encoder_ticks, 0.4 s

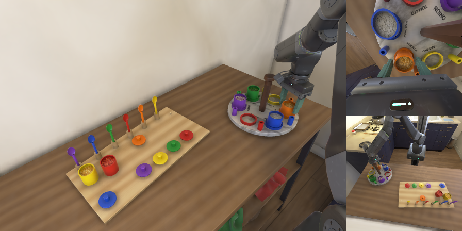R joints 38 53 71 0 56 61, 479 -415 65, 0 0 -100, 99 -17 0, 62. Torso joints 503. Base. Camera 99 313 631, 68 -36 -64, -52 -85 -7
2485,2651,2856,2049,2683,2745,62,503,0,0,2048

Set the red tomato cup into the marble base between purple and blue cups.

2459,2567,2892,2049,2732,2787,62,503,0,0,2048
